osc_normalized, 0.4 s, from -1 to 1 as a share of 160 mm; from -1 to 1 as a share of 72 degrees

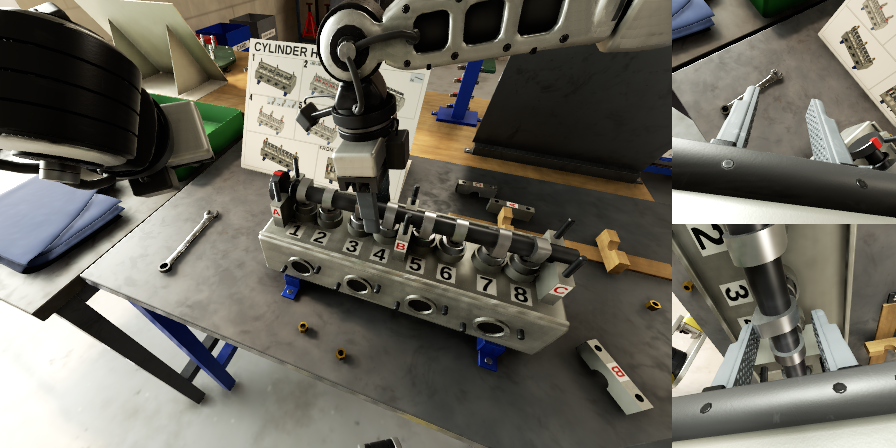R 396 -118 160, -11 -19 -98, 87 -49 0, 50. L 442 143 238, 74 20 -65, 26 -97 0, 45. Base. Head -9 46. Camera 119 -13 433, 68 -11 -72, -16 -99 0

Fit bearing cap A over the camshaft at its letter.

[0.009, -0.011, 0.262, 0.000, -0.004, 0.018, 0.08, 0.005, -0.035, 0.000, 0.001, -0.005, -0.360, 0.17, 0.000, 0.000, 0.000, 0.000, 0.000]
